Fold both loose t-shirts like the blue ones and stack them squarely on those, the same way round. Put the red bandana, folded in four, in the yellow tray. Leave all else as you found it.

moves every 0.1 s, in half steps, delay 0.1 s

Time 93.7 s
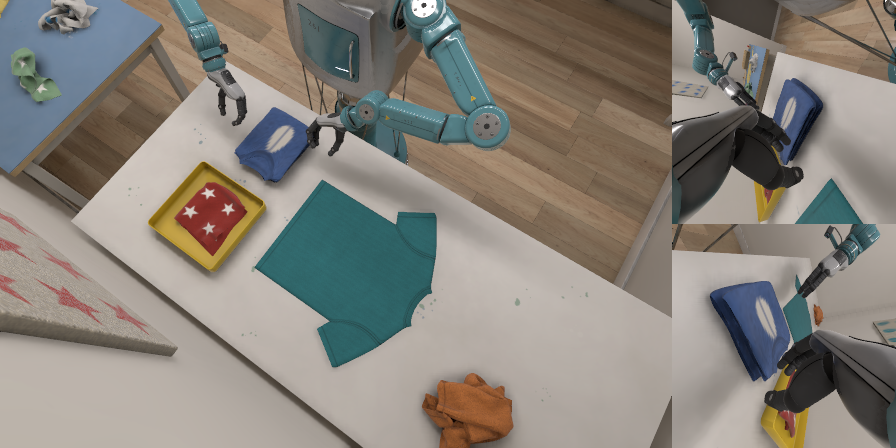C570 R413773434471587459581500441038t515521625i521573625m504573626e375712528 L482773406470587460581500441037t515479624i521427625m504427625e579715381

B500506500
L500500500 B499515501
B499526501
B498537501
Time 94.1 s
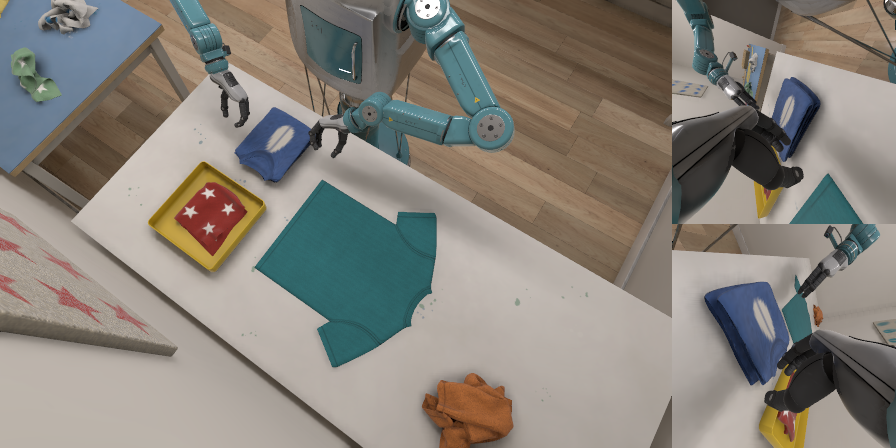C570 R417773430471587459581499441038t515521625i521573625m504573626e381712524 L487773402471587460581500441037t515479624i521427625m504427625e584715377

B498546502
B497553502
B497559502
B497564503
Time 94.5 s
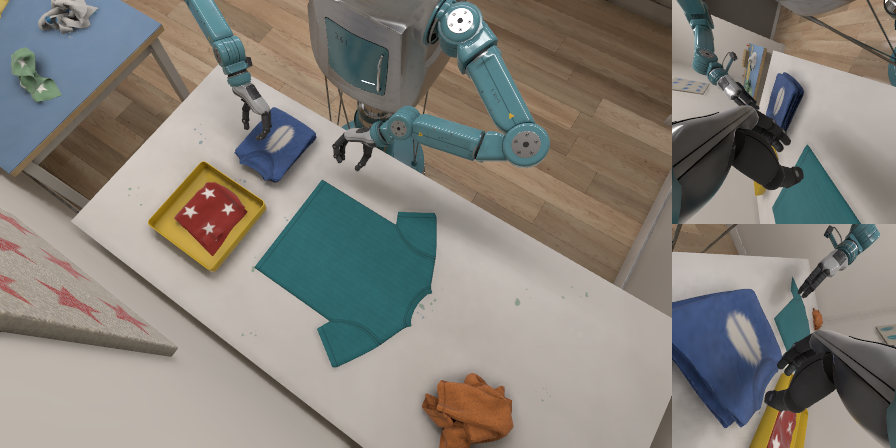C570 R437773417471587459581500442038t515521625i521573625m504573626e399712511 L507773390471587460581500442037t515479624i521427625m504427625e604715365

B497566503
B497566502
B497564502
B497561503
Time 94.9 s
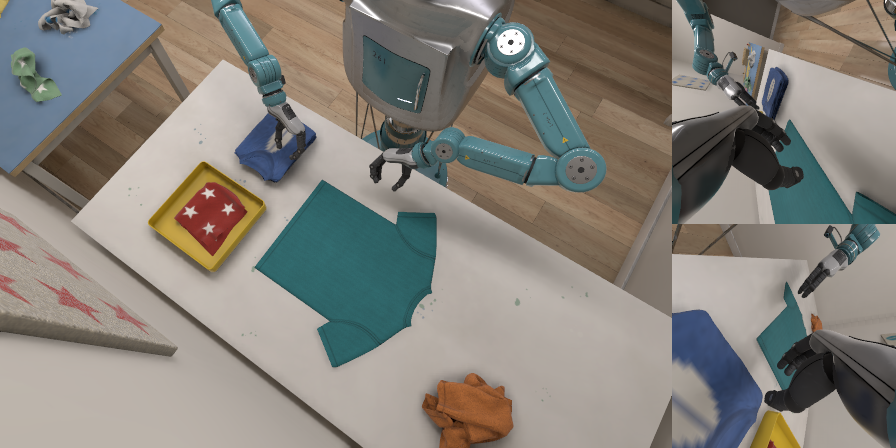C570 R462773401471587459582500442038t515521625i521573625m504573626e424712494 L532773374471587459582500442037t515479624i521427625m504427625e629715350

B497556502
B497549502
B498541502
B499532501
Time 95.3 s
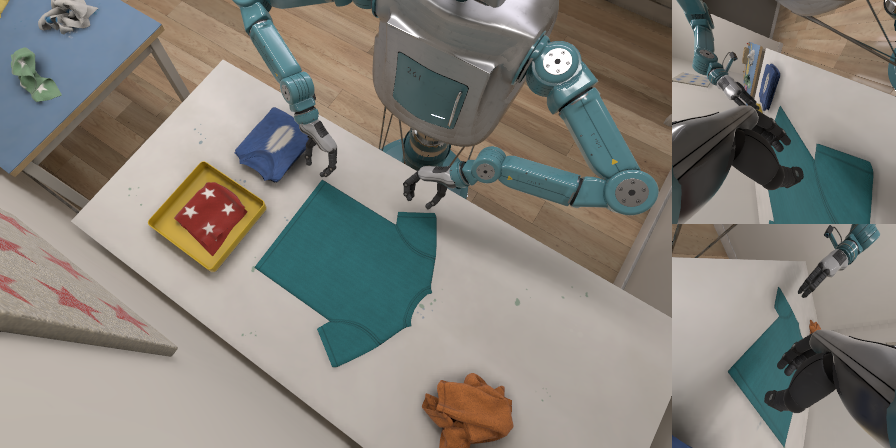C570 R482773388471587459582500443038t515521625i521573625m504573626e442712481 L552773361471587459582500443037t515479624i521427625m504427625e649715339

B499522500
B499511500
R498500504
hold
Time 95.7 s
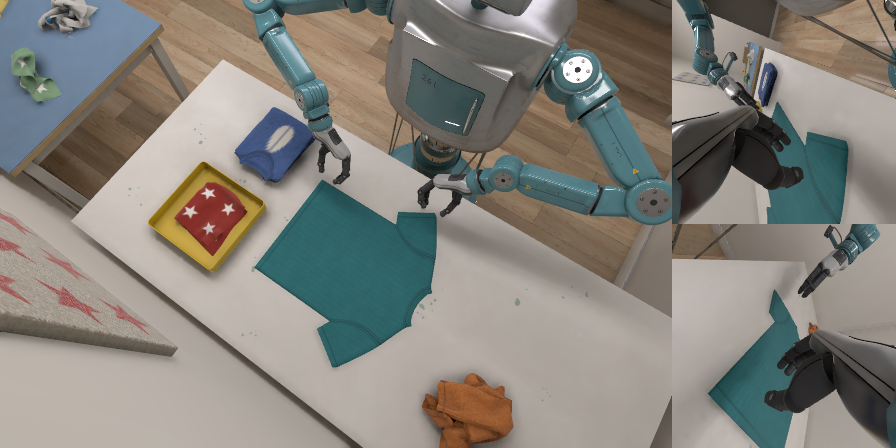C570 R487773385472587459582500443038t515521625i521573625m504573626e447712478 L557773358471587459582500443037t515479624i521427625m504427625e654715335

hold
hold
R500502500 L500502500
R498512501498502501500 L498512501498498501500
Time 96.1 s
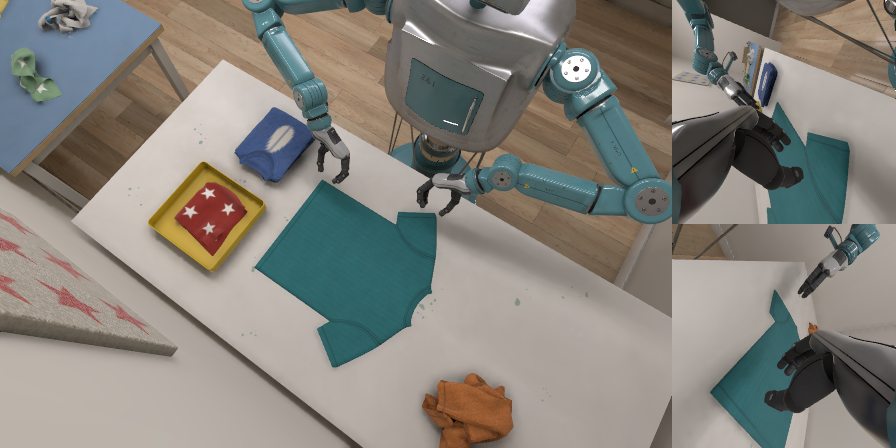C570 R486773385472587459582500443038t515521625i521573625m504573626e447712479 L557773358471587459582500443037t515479624i521427625m504427625e654715335

R498526501497504500500 L498526501500498503500
R498536501496504501500 L498536501499496506500
R497540502496504501500 L500540503497496507500
R497542502493504500500 L498542504496496505500
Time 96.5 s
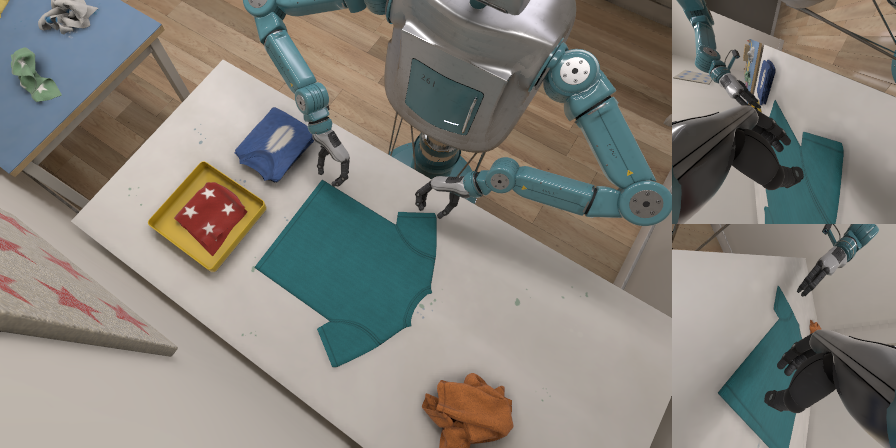C570 R486780385470585457581498441038t515521625i521573625m504573626e448716479 L556780359470585457584502445037t515479624i521427625m504427625e654720337

R496542501493504500500 L497542502498496504500
R497540502496504501500 L497540502498494504500
R498538501496506501500 L497538502499494506500
R498534501496506501500 L498534501498496504500
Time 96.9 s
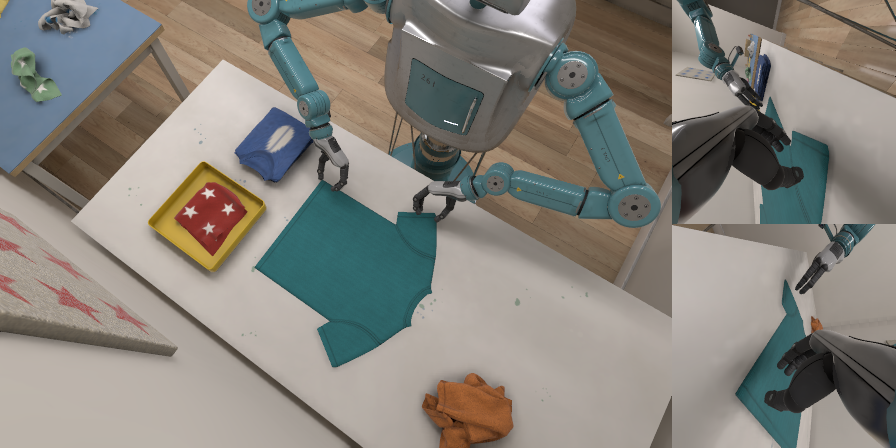C570 R485788386469584455578496438038t515521625i521573625m504573626e450722481 L555789359469584455586504448037t515479624i521427625m504427625e654727340

R496528501496504501500 L498528501498498504500
R496524501496502501500 L498524501498498504500
R498520501 L500520503
R501514502498502501500 L500514503498498501500
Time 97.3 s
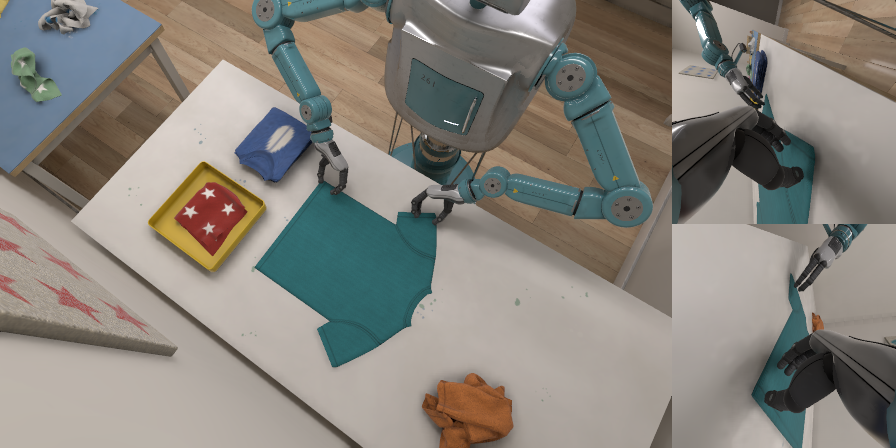C570 R485794386468582453577495437038t515521625i521573625m504573626e452726482 L555794359467582453586506450037t515479624i521427625m504427625e654731342

R500508500 L500508500
hold
L500502500
hold
hold
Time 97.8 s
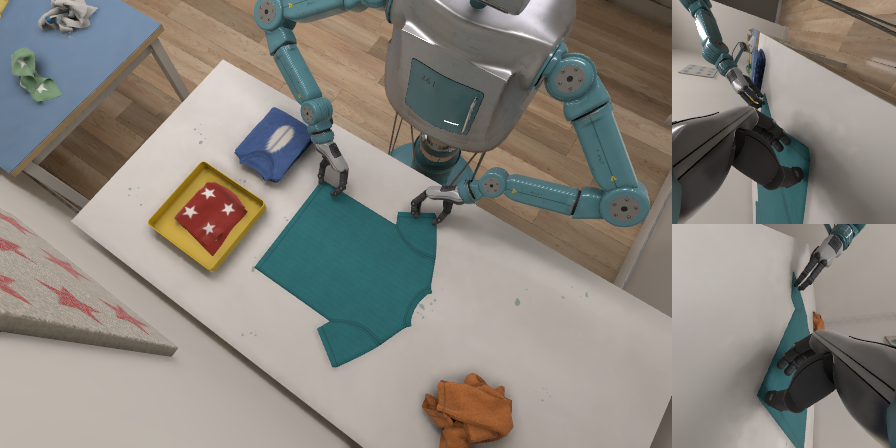C570 R485795386467582453577495436038t515521625i521573625m504573626e452727482 L555795359467582453586506450037t515479624i521427625m504427625e653732342

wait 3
L498500501
R500502500
hold
R500500500499500498500
hold
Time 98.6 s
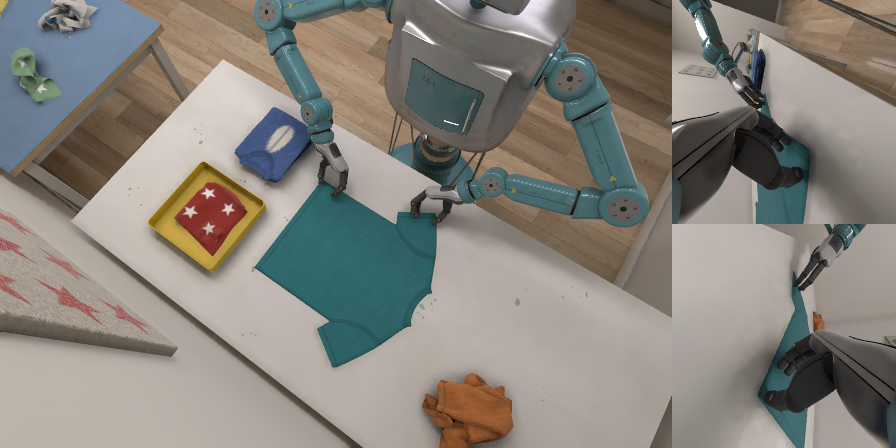C570 R485795386467582453577494436038t515521625i521573625m504573626e452727482 L555795359467582453586506450037t515479624i521427625m504427625e653732342

R498502501
R500506500 L500504500
R502506499t500503500m500499500 L500506500t500496500i500502500m500501500
Rt500510498i500495499m500496499 L498504501t501486498i500509499m500505499
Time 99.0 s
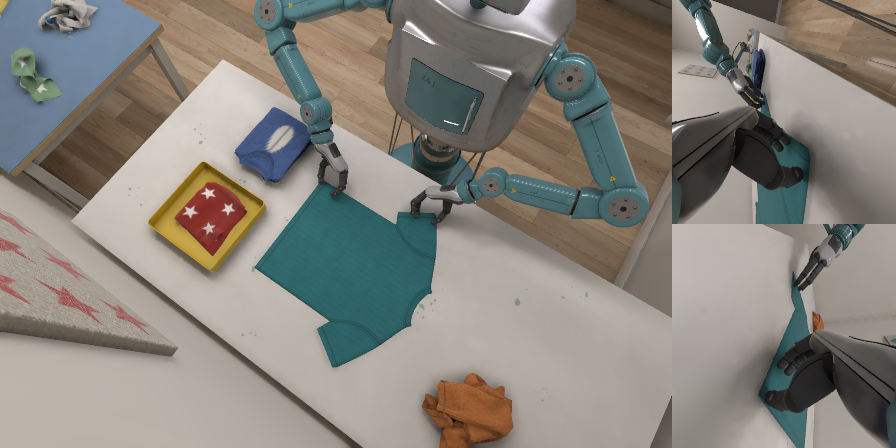C570 R485796386467582453577494436038t515521625i521573625m504573626e452728482 L555796359468582453586505450037t515479624i521427625m504427625e653732342

R503502498t501520495i499488498m500493498 Lt502475493i500516496m501509497
Rt503529490i499481495m500489497 L498500501t503468488i499522493m501512496
R503500498t503528489i499481494m500489497 L498500501t502475490i499518494m500511497
R503498498i500486495m501491497 L498500501t501488495i500510497
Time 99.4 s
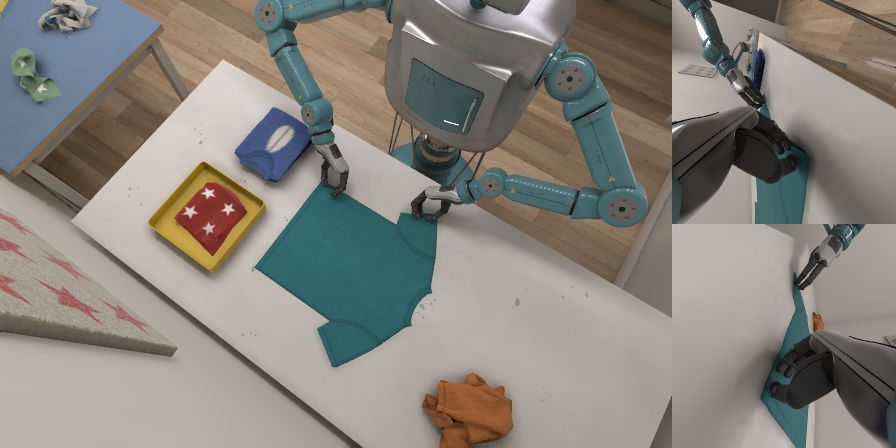C570 R485796385467582453577494436002t517545618i520558622m504564623e453728481 L554796360468582453586506450000t517454618i520443622m505438622e653733342

R503498498t501511496i500490497m501493499 L498500501t502490497i500510497m500506500
R502500496t499481508i501508504m500504504 L498500501t502494498i500510497
R504500495t499483508i500504504m499504504 L498500501t499517508i500493503m500495504
Rt499490505i500504502m499503502 L497500502t499517507i500495503
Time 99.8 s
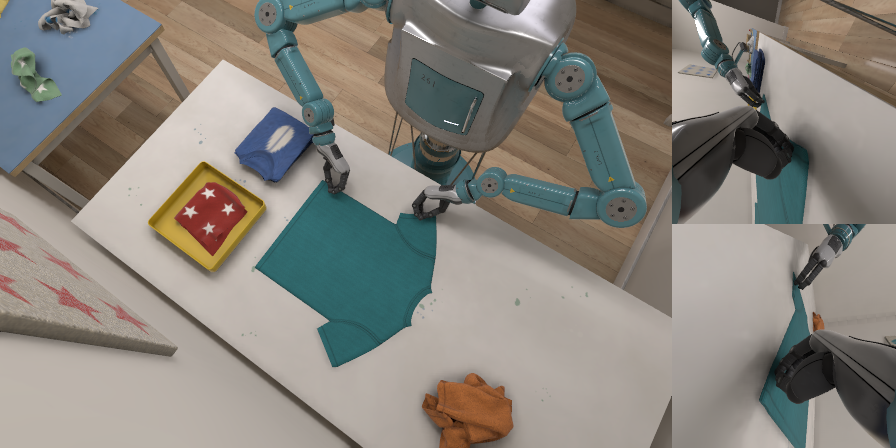C570 R486796385467582453577494436002t516542621i521560624m505560624e453729481 L554796360468582453586506450000t516451618i521443623m504444622e652733342

R503500498t499497502m500499501 Lt499513506i500498502m500498503
R503502498t500504500i500498500m500499500 Lt500500501m500501500
R503502498t501514495i500491497m500496498 L498502501t502483495i500508497m500506498
R503500498t503526489i499483494m500491496 L498502501t503471488i499516493m500510496
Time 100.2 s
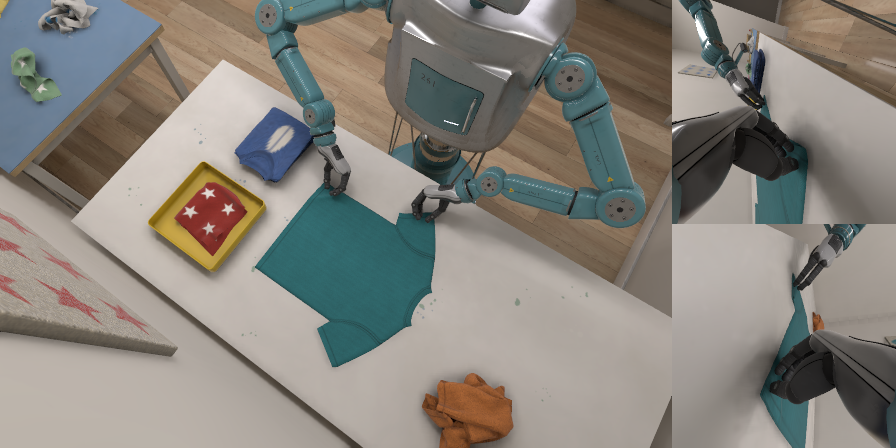C570 R486796384467582453577494436008t515537624i521560625m504561625e453729480 L554796360467582453586506450007t515463624i521441625m504441625e652733342

R503500498t504529485i499480491m501489495 L498502501t504470484i499518491m500510495
R503500498 L497500502t503477487
R503500498t504520489 Li498516492m501505497
Rt501492505i501500502m499501503 Lt500510504i499496502m500496503
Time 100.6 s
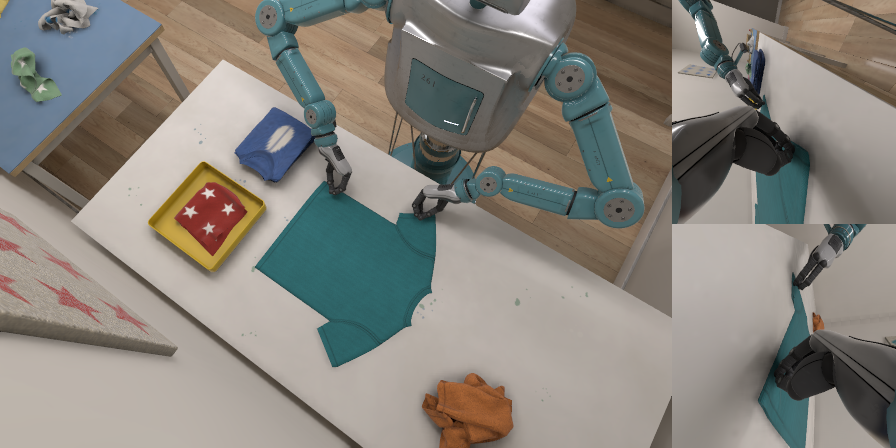C570 R487796384467582453577494436000t514549620i520555624m505553622e453730480 L553796361467582453586506450000t515450620i522446623m504448622e652734342

Rt501493505 Lt501507504i500499502m500499503
Rt500496503i501498501m500499502 Lt501505504
Rt500502501i500495500m500496501 Li501503500m500503501
Rt500504500i500495500m500495500 Lt500498501i501504500m500504500
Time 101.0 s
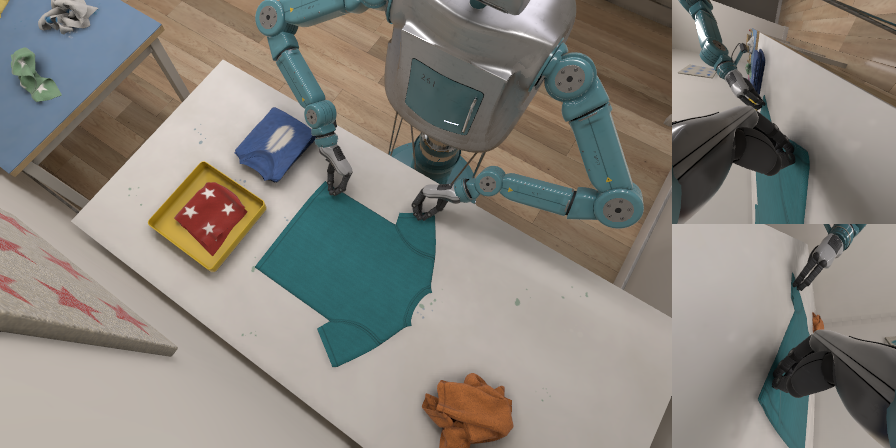C570 R487796383467582453577494436000t515543624i521555626m504554625e453730480 L553796361467582453586506450000t515457624i520444625m504446625e651734342

Ri500494499m500495500 Lt500496500i501504500m500505500
Rt501504499i500493498m500495499 Li500505500m500505500
Rt502515494i499489495m501495497 Li500506500m500505500
R500500500t504528487i498481491m501491494 L500500500i500506499
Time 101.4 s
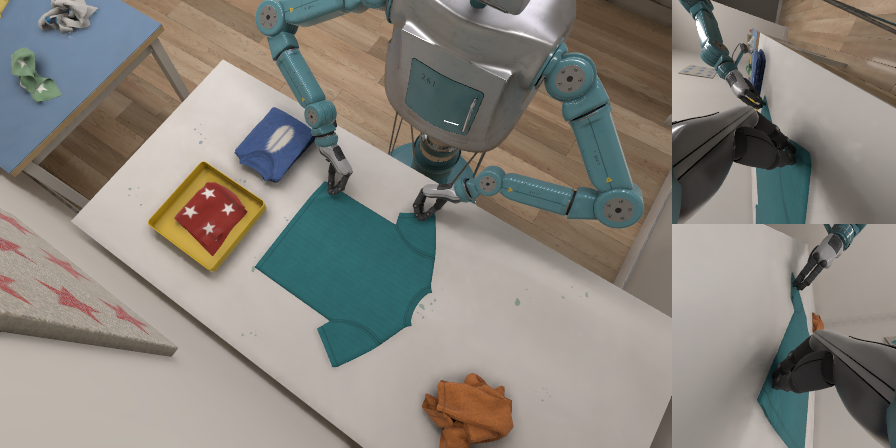C570 R487795383467582453577494436000t514542625i521552626m504549626e453730480 L553795361467582453586506450000t515457625i521447626m504450626e651734342

Rt505536481i497476488m501489493 Lt501493498i500506498m500503498
Lt502479492i498514494m501508496
Ri497477488 Lt504466484i497520490m501511493
Lt506462480i497522488m501513492
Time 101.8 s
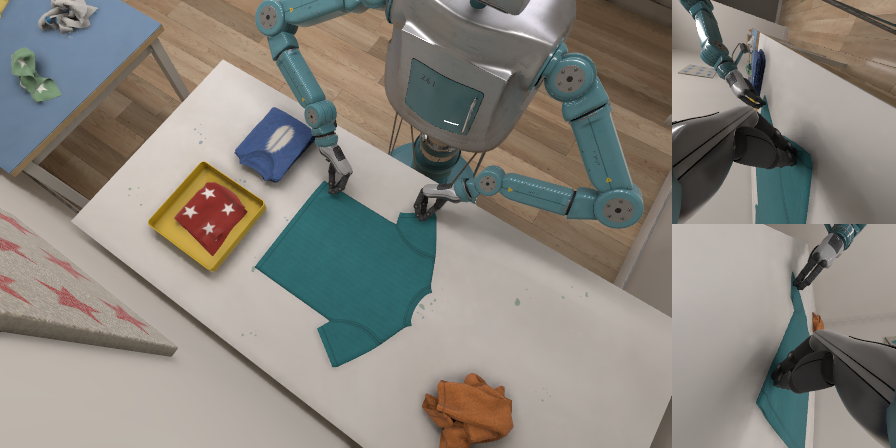C570 R487795383467582453577494436000t514547624i522550626m505549625e453730480 L553795361468582453586506450000t513458625i521452625m504453626e651734342

hold
Lt505464481m500512493
Lm500512493
hold
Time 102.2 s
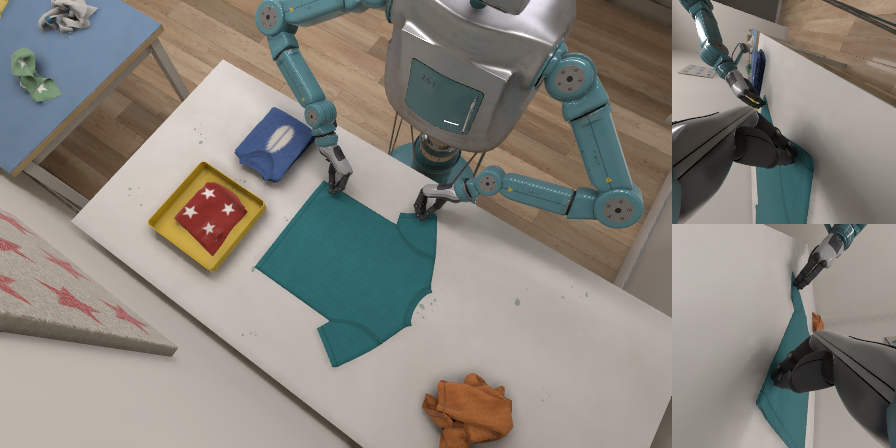C570 R487795383467582453577494436000t514547624i522550625m505549625e453730480 L553795361467582453586506450000t513454624i522451625m504453625e651734342

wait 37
R499494498502502496500 L499494498503498500500
R497484495503506493500t505529485i497480490m500491495 L498486497507496500500t506470485i497519490m501511494
R495474493505510489500t504520490i498486493m500495496 L495474493512492499500t504478490i498513494m501506496
R494470492507512485500t502506497i499495497m500499499 L493470490515488497500t503492496i499505497m500501498
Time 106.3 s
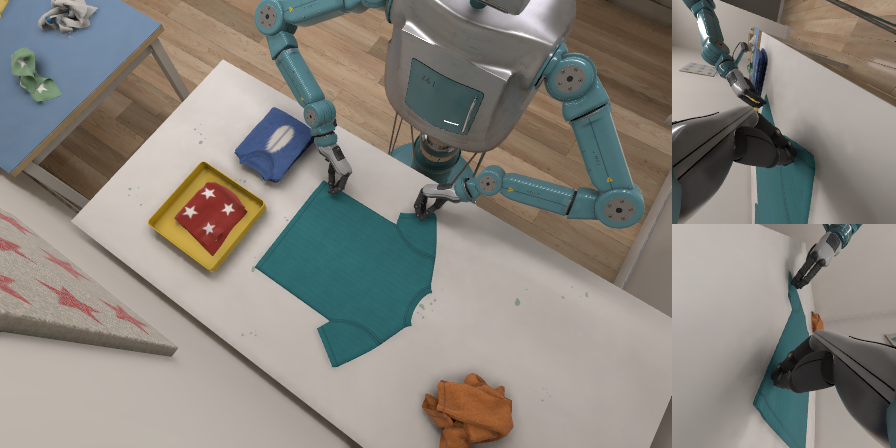C570 R487793383469584455574492434000t514547624i522550626m505549625e452728479 L553793361469584455588507452000t514454624i522451625m504453626e651732341

R492476489508518484500t501490501i500508501m499509501 L490476490518484497500t502508500i500494500m500493499
R491486487507524483500t501495501i500501500m499504501 L489484488519480499500t502503500i502498500m499496500
R491492487506530484500t500490500i500506500m499508501 L491492487517474500500t501508500i501494500m500491501
R488496486504532485500t500497500i500501499m500501500 L491494487516472501500t500504500i500498500m500496501
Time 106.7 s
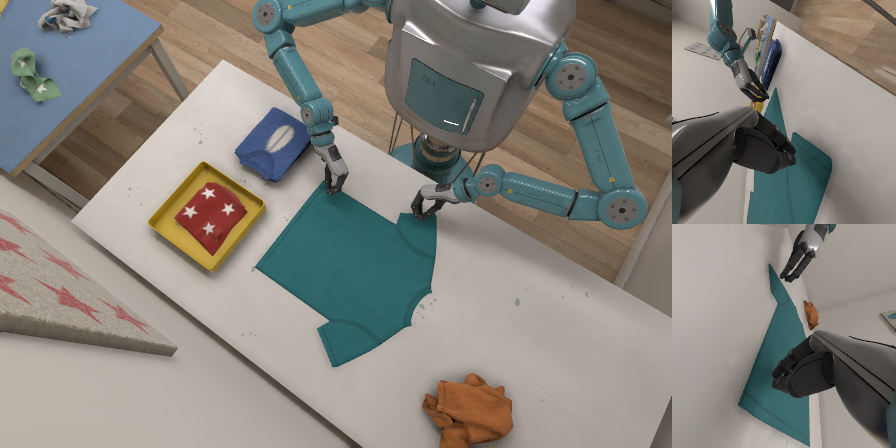C570 R486789381473589464563488423000t515540625i521555626m504555625e452728478 L551789358475589462593511465000t515459624i521446626m504447625e650731340

R487496485502532486500t500493500i500507500m500506500 L492498489514470502500t500508500i500493500m500493500
R487498485502532486500t501498500i500502500m500502500 L492498486513470501500t500502500i500498500m500498500
R488498486502534486500t501493500i500506500m500507500 L492498486514470500500t500507500i500494500m500494500
R488498486502534486500t500498500i500501500m500502500 L492498486514472500500t500502500i500498500m500498500
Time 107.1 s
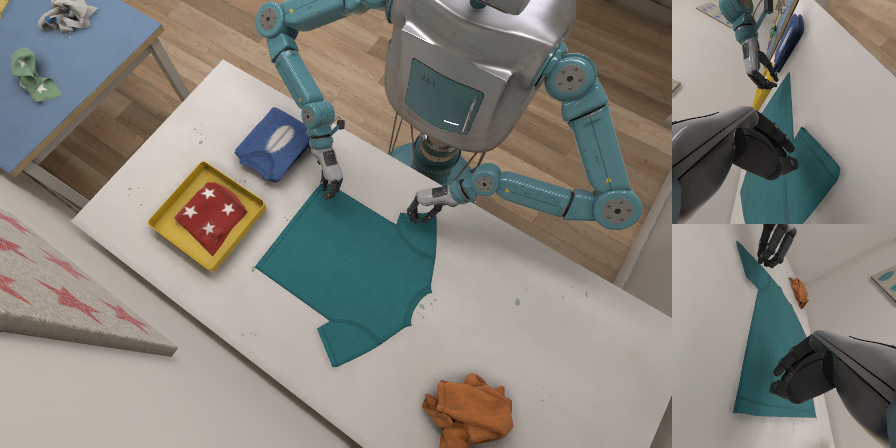C570 R483789378476593473541484410010t515535624i521559625m504559626e454733476 L550789356482593468598515488009t515465624i521441625m504441625e648735341

R485498486504532488500t500495500i500505500m500505500 L494498487514472502500t500506500i500494500m500494500
R485498486504532488500t500498500i500502500m500502500 L494498487514470502500t500502500i500498500m500498500
R484498487502532486500t500495500i500505500m500504500 L492498486513470501500t500505500i500496500m500495500e486510500
R484500487502532486500t500498500i500502500m500502500 L494498485513470501500t500502500i500498500m500498500
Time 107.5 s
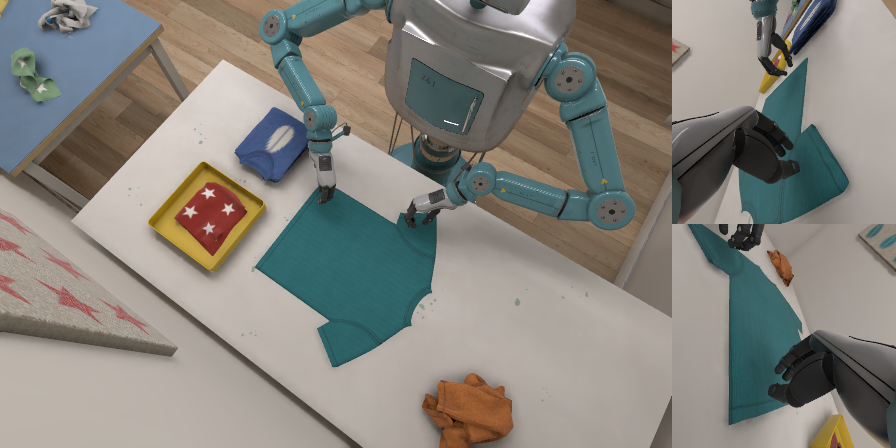C570 R480788376480596481516484403019t515530624i521563625m504564625e456736474 L549788353488596475598515511019t515470624i521436625m504436626e646738342

R484500487504534488500t500496500i500504500m500504500 L494500485514470500500t501504500i500496500m500496500
R484498487504534488500t500498500i500502500m500502500 L497500485516470501500t501502500i500498500m500498500
R481498487502532486500t500496500i500504500m500503500 L496498483514472502500t500504500i500496500m500497500
R481500487502532486500t500498500i500502500 L496500483513472501500t500502500i500498500
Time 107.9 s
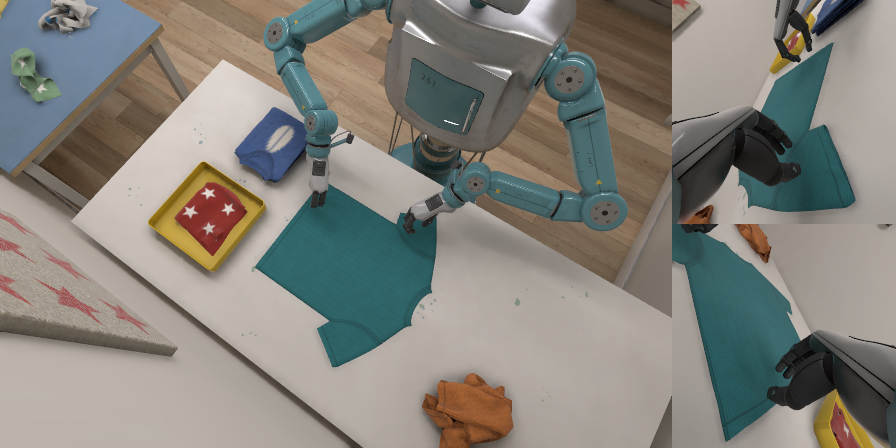C570 R477788373485598487490486401026t515527624i521567625m504567625e458740470 L548788350492598483593514534026t515474624i521433625m504432626e644740343

R482500488502532486500t500497500i500503500m500503500e505508479 L497500485514472500500t500503500i500497500m500497500
R482500488504530488500 L497500485513472501500
R485500489503526490500t500497500i500502500m500503500 L498500487510476500500t500503500i500498500m500498500
R486500490501522492500i500502500 L499500488510480500500i500498500m500498500
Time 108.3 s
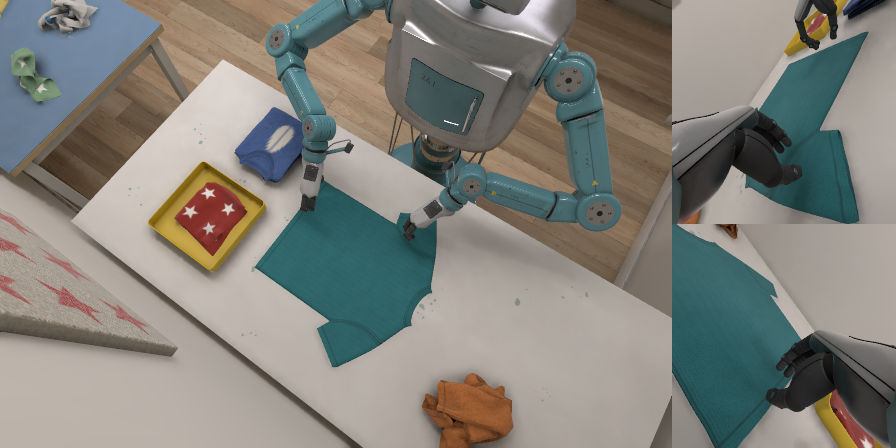C570 R473788371493599492467490406032t515524624i521571625m504570626e459742466 L547788347494599491584510553032t515476624i521430625m504429626e641742343

R488498494501516494500 L500500493507486500500
R492500496501512494500 L501500494504490499500
R496500498 L500500497503494500500
R499500498
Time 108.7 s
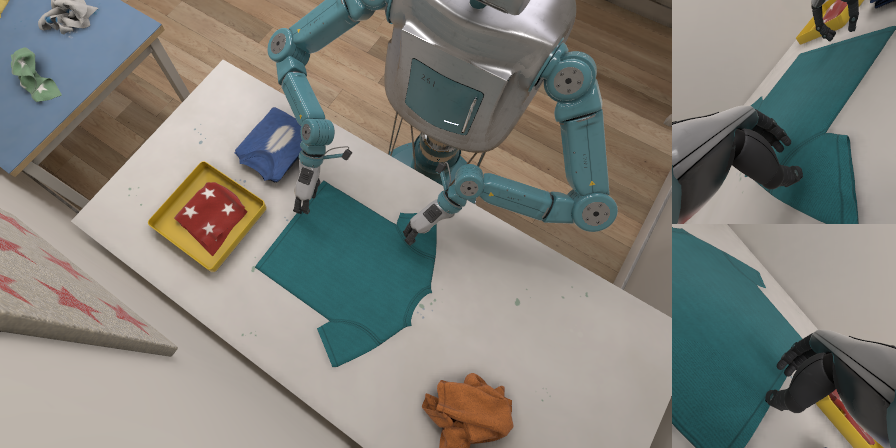C570 R471788369497600494456493410035t515522624i521572625m504572626e460742465 L547788346495600496579507561035t515478624i521428625m504428626e640743343

hold
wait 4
L502500499
hold
hold
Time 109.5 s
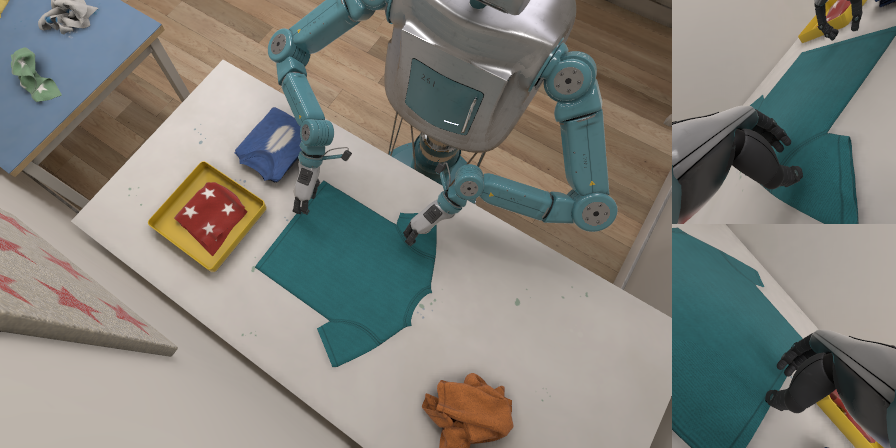C570 R471788369497600493457493410035t515522624i521572625m504572626e460742465 L547788346494600496578507562035t515478624i521428625m504428626e640743343

hold
B496500500
B483500500
B467500501
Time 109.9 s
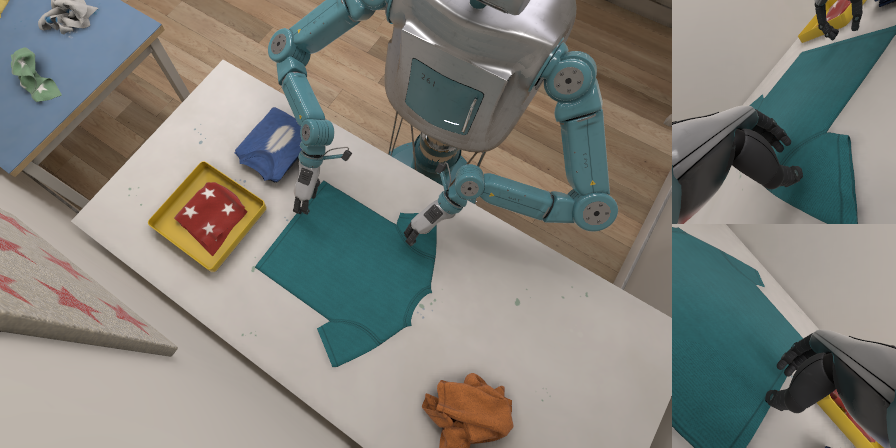C570 R472789371497600494457493410035t515522624i521572625m504572626e461742467 L548789347495600496578507562035t515478624i521428625m504428626e642743346

B457500501
B457500501
B467500500
B484500500
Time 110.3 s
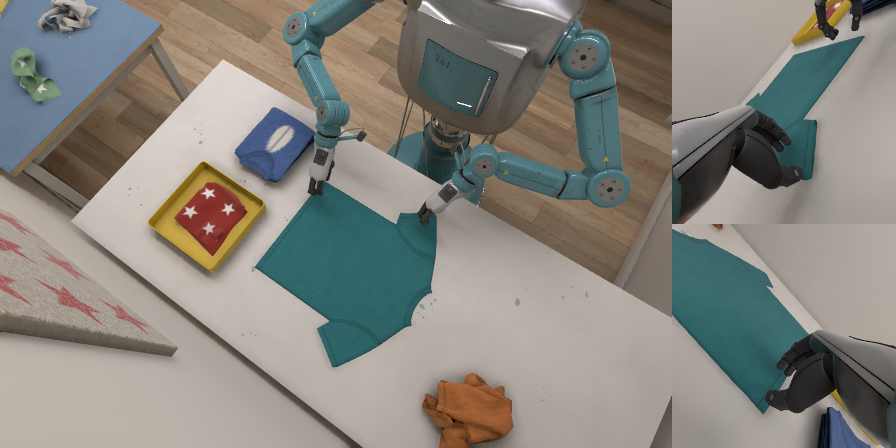C570 R483788386497600493457493410035t515522624i521572625m504572626e471742481 L559788363494600496578507562035t515478624i521428625m504428626e652743360

hold
L497502495
hold
hold
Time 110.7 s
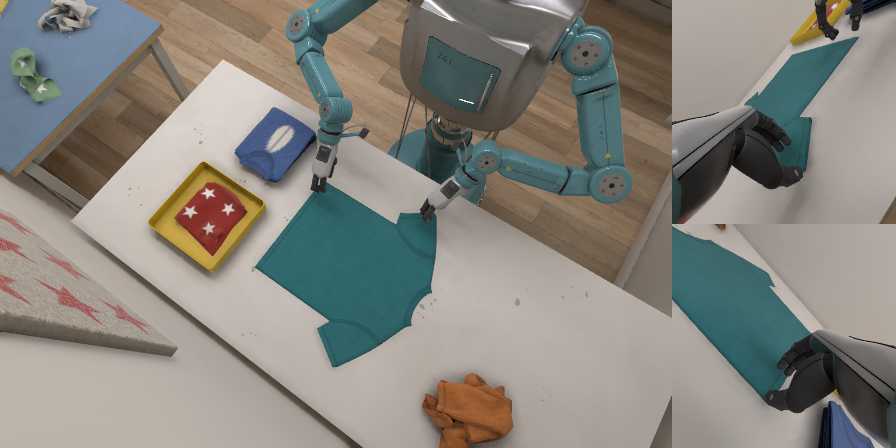C570 R483788386497600494457493410035t515522624i521572625m504572626e472742481 L559788362494600496578507562035t515478624i521428625m504428626e653743361

hold
hold
R500510500 L499510498
R500518500 L498518497
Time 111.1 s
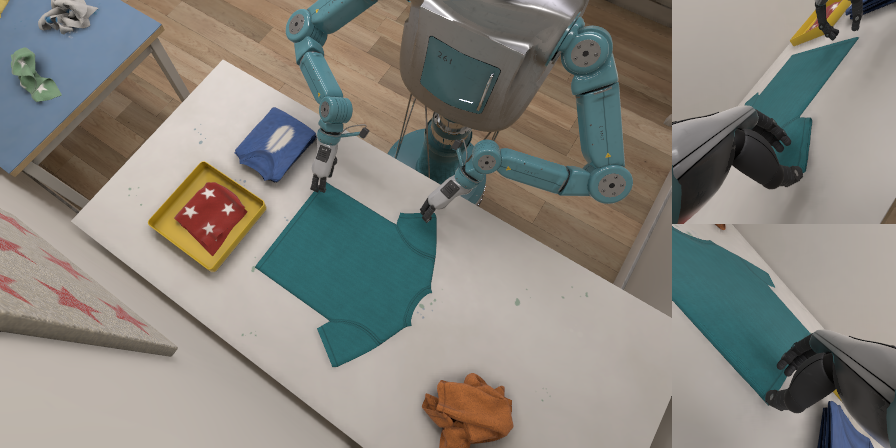C570 R483789386497600493457493410035t515522624i521572625m504572626e472743481 L559789362494600496578507562035t515478624i521428625m504428626e653743361

R502524499 L495524496
R502524499 L495524496
R501520502 L498520497
R500516500 L498516497
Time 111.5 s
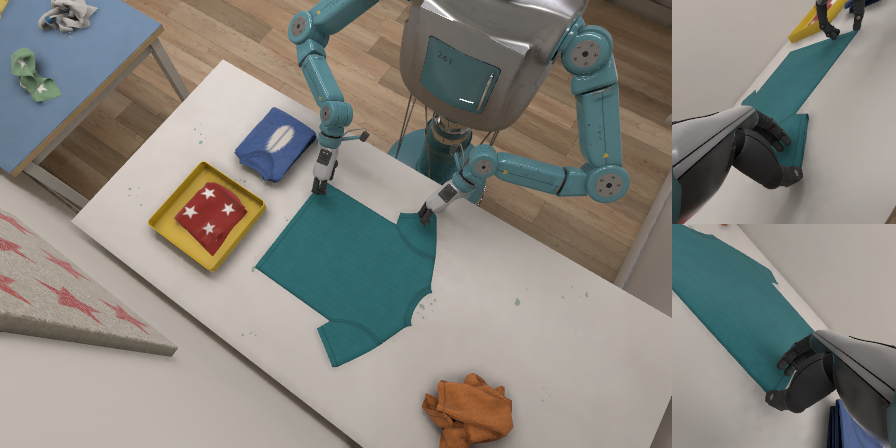C570 R483794386497600494457493410035t515522624i521572625m504572626e473744482 L558794362494600496578507562035t515478624i521428625m504428626e652745362

R500512500 L499512498
R500508500 L499508498
hold
L498502501
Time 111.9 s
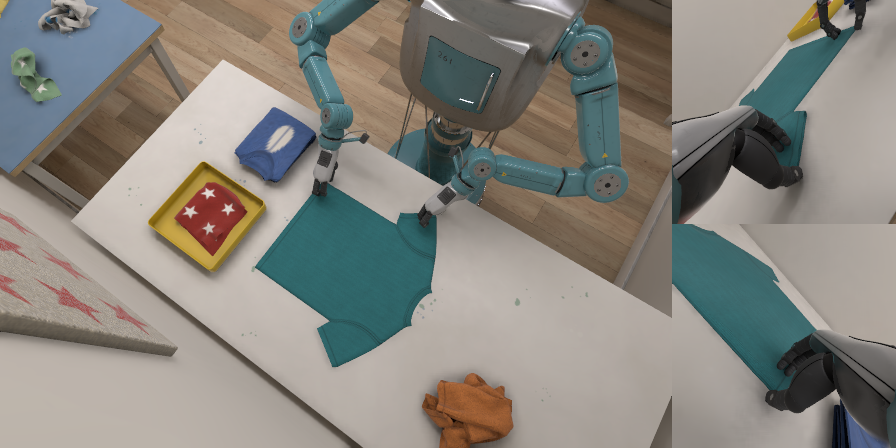C570 R483795386497600494457493410035t515522624i521572625m504572626e474745482 L558795361494600496578507562035t515478624i521428625m504428626e652745362

hold
L500500500
hold
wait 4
R500504500 L499504498
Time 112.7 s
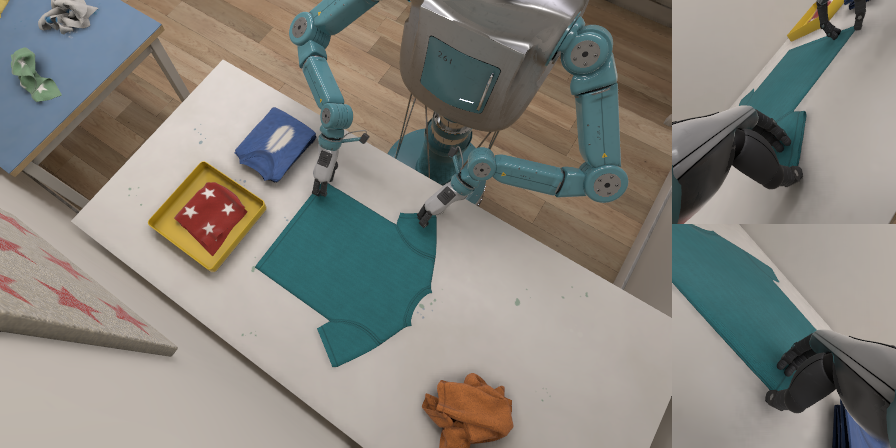C570 R483795386497600493457493410035t515522624i521572625m504572626e474745482 L558795361494600496578507562035t515478624i521428625m504428626e652745362

R500508500t500502500i500498500m500498500 L499506498t500498500i500502500m500503500
R500508497t501506499i500497499m500498499 L499506498t501494499i500504499m500503499
R498506497t501513498i499492499m500496499 L498504497t501485497i499509498m500505498
R497504495t503523494i499487497m501493498 L495504496t503473492i499516495m500508497
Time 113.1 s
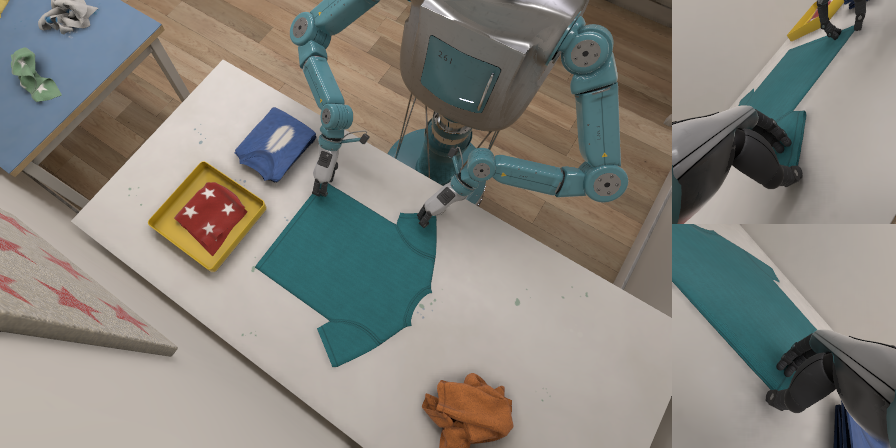C570 R483796386497600493457493410028t515526624i521569625m504570625e474745481 L558796361494600496578507562026t515473623i521432624m504431625e652745362

R497504495t502523493i499486496m501492498 L495502496t503469489i499519494m501511497
R499500496t503523491i500484495m500490497 L496500498i500515495m501510498
R499500496t502518492i500487495m500490497 L498500497t502485493i500512496m500507498
R498500494i500486495 L497500495t502484493i500514496m500505499
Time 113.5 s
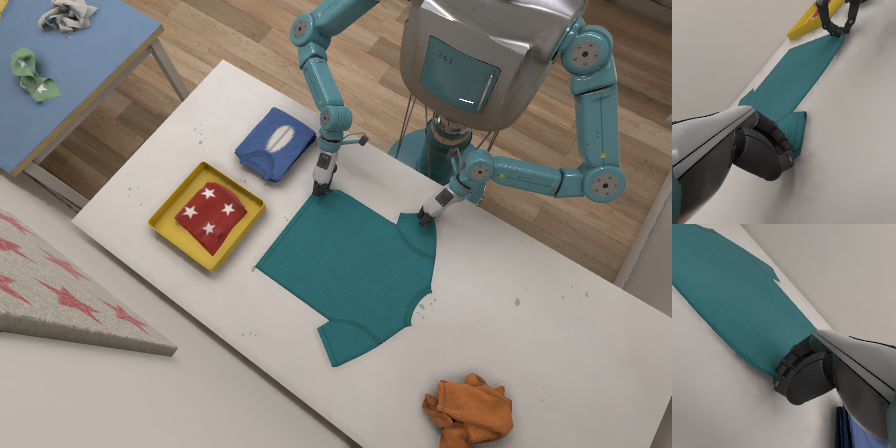C570 R483796385497600493457493410000t517545619i521559623m504559622e474745481 L557796360494600496578507562000t517455619i521442622m505442622e651746362

R497500495t502517492i499485494m500494499 L495500496t502483492i499515495m500505499
R497500495t502517492i499484494m500494499 L496500498t502482491i499516494m500505499
Rt502518491i498483493m500494498 L496500498t502480490i499518493m500506498
R498500497t502519491i498482493m500493498 L496500498i499518493
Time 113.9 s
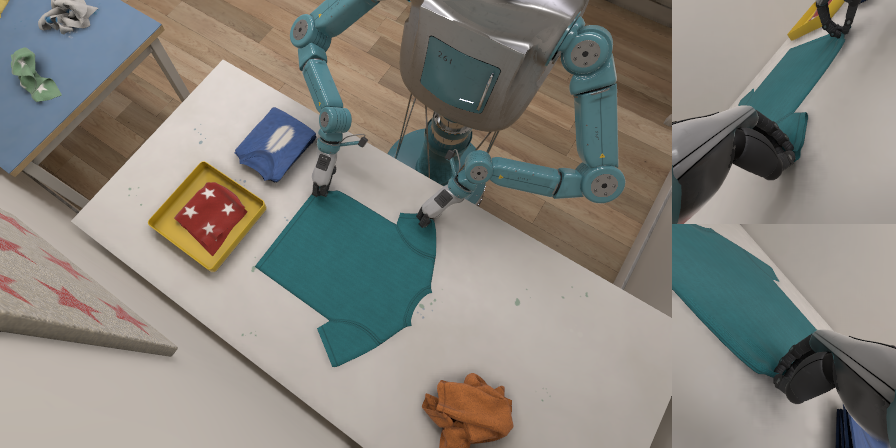C570 R482796384497600493457493410000t517546620i522558624m504557623e474746480 L556796360494600496578507562000t518456620i522442623m504445622e650746362

R497500495i498481493 L496500498t501479490i498518493m500505499
R498500494t503520490 L495500496t501478489i497519492m500505499
R499500496t504521489i500480491m501493497 Lt501477489
Rt504522489i501479491m501492497 Li496520492m501506498
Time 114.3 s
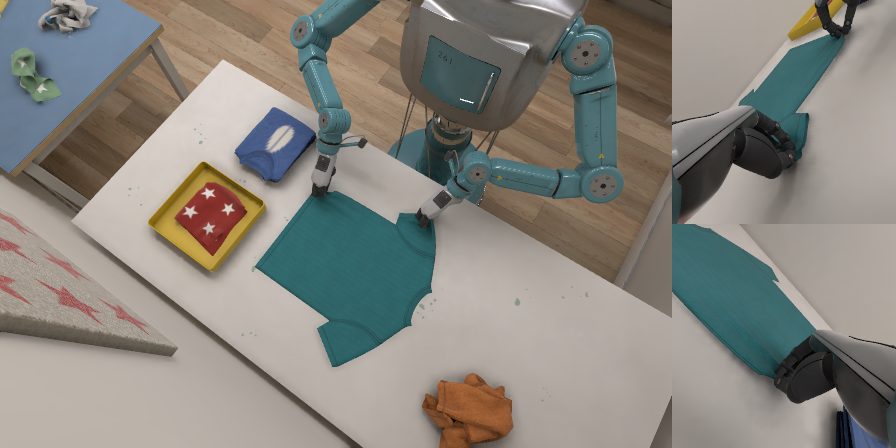C570 R482796383497600493457493410000t515545620i517558624m504555623e474745479 L555796359494600496578507562000t518454620i526444624m504448622e649746362

L499500498t502478489
Lm501507497
R499502498t505523489 Lt502478489i493518492m500508497
Rt505523488 Lt502478488
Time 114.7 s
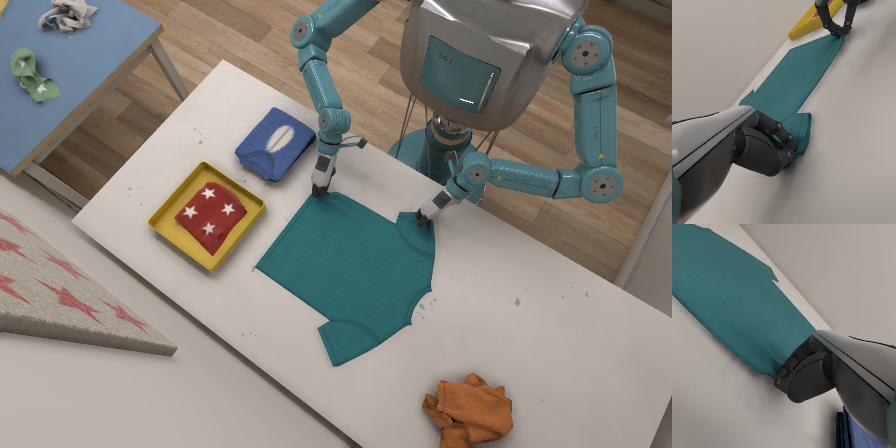C570 R482796383497600493457493410000t515545621i517558625m504555624e474745479 L555796359494600496578507562000t517452621i525445625m505447623e649746362

Rm501492496 Lt503478488i495520490
Rt505523488i503478490 L500502500t505477488i500522490m501509496
Li501522489
Li499522489m501510495
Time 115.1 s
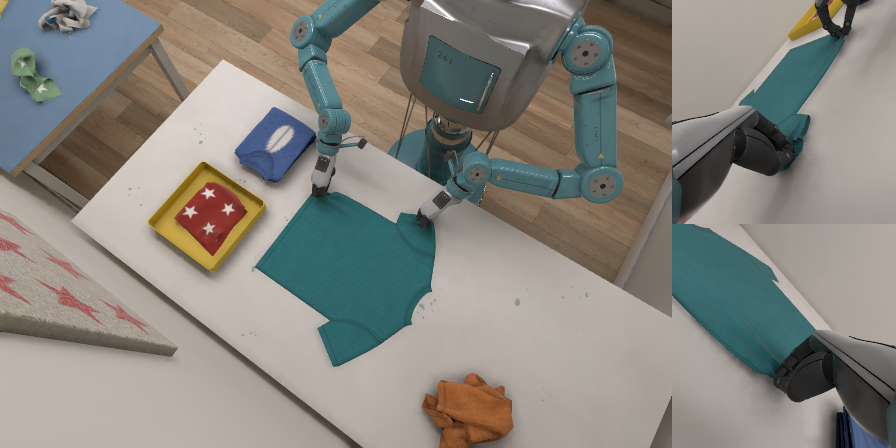C570 R482796383497600493457493410000t517546621i522557625m504555624e474745479 L555796359494600496578507562000t514452621i521445625m504446625e649746362

Rt503523488m500492496 Lt505477487i498522489
Lm501511495
Rt502523488 Lt505476487
R501500502m501492496 L500498500500502500500
R501498502 L501494502
R502496503 L501486502499504498500
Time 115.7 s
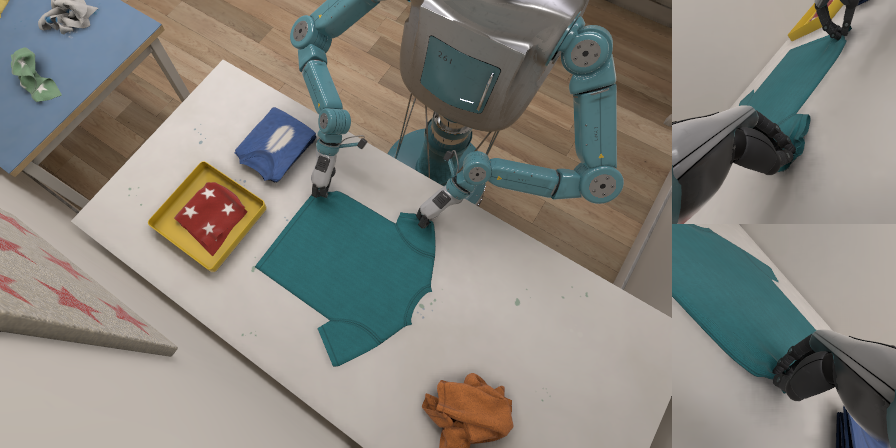C570 R482796383497600493457493410000t517546621i523557625m504554624e474745479 L555796359494600496579507561000t514452621i522446625m504446625e650745362

R503492505 L501476502497504500500
R506490508501502502500 L502468503496506501500
R507488510 L503464505497508500500
R508488511 L502462503497508500500
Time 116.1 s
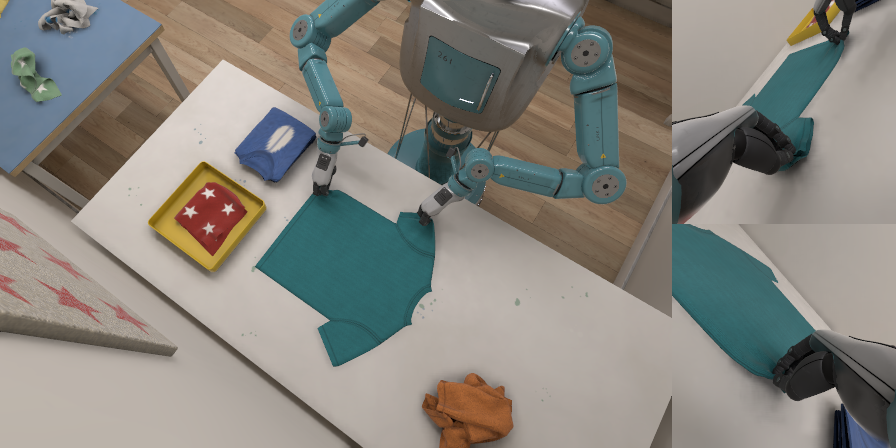C570 R483795384497600494456493410000t517546621i523557625m505555624e474745480 L555790360494600494581508558000t514452621i522446625m504446625e650743360

R509488513 L501460504496508501500e502478486
R510488515501498502500 L502462506496508501500e502478486
R511490516 L502462506497508500500
R513492518 L502466503498508501500
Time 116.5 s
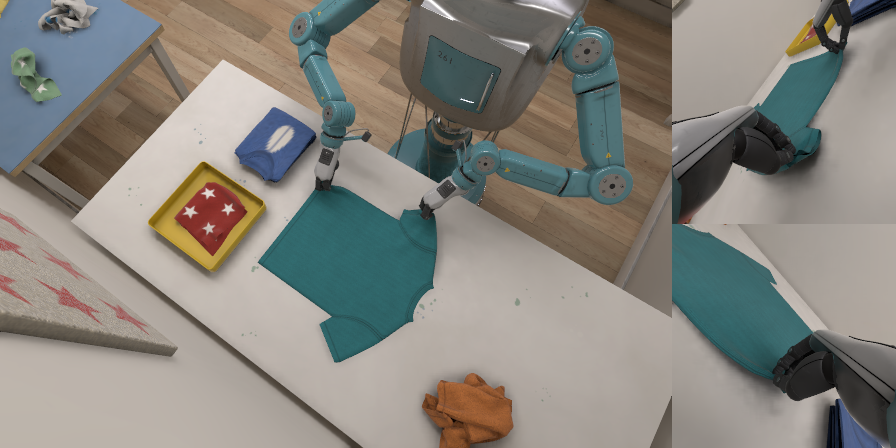C570 R485792387496600494457493410000t517546621i523557625m505555624e473744482 L556782361494599491584510553000t514452621i522446625m504446625e651739357

R514490520500498500500 L502466503498508501500
R515490521 L502466506498508501500
R516492523502496499500 L502468506497508500500
R516492523 L501472504497508500500
